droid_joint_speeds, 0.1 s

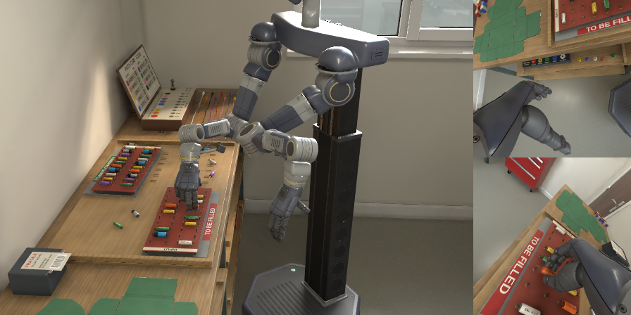R joints -8 31 -24 76 29 -69 -27, 512 62 70, 1 1 -100, 54 84 2, 10, tips 15 33 125, 24 58 125, 6 58 125, -10 41 59, -21 40 54. L joints -20 55 84 109 -46 -104 -80, 342 381 134, -42 0 -91, -91 0 42, 96, tips 15 12 123, 21 -106 124, 4 -106 125, -13 -107 122, -28 -104 102. Torso joints 683. Base. Camera 1062 1412 965, -42 -79 -44, -88 47 -1

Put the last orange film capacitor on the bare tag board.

[0.01, -0.05, 0.00, -0.05, 0.00, 0.09, -0.05, 1.00, 0.000, 0.000, 0.000, 0.000, 0.000, 0.000, 0.000, 0.000, 0.000, 0.000, 0.000, 0.000, 0.000, 0.000, 0.000, 0.00, 0.00, 0.00, 0.00, 0.00, 0.00, 0.00, 0.00, 0.000, 0.000, 0.000, 0.000, 0.000, 0.000, 0.000, 0.000, 0.000, 0.000, 0.000, 0.000, 0.000, 0.000, 0.000, 0.000, 0.000, 0.000, 0.00]
